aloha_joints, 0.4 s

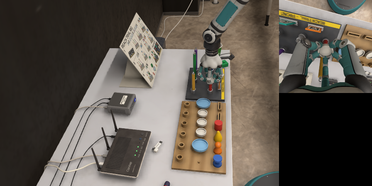R joints 26 34 115 0 31 -75, 483 -207 108, 0 0 -100, 67 74 0, 38, tips 0 -27 145, 27 -7 145, 16 23 145, -16 22 145, -25 -9 145. Torso joints 822. Base. Camera 464 1168 1087, 22 -76 -61, -97 -20 -10
[0.458, 0.587, 2.012, 0.007, 0.542, -1.304, 0.24, 0.000, -0.027, 0.145, 0.027, -0.007, 0.145, 0.016, 0.023, 0.145, -0.016, 0.022, 0.145, -0.025, -0.009, 0.145, 0.822, 0.000, 0.000, 0.000]

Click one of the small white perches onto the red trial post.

[0.458, 0.606, 2.010, 0.007, 0.526, -1.304, 0.25, 0.000, -0.028, 0.145, 0.027, -0.007, 0.145, 0.016, 0.023, 0.145, -0.017, 0.023, 0.146, -0.026, -0.009, 0.146, 0.822, 0.000, 0.000, 0.000]
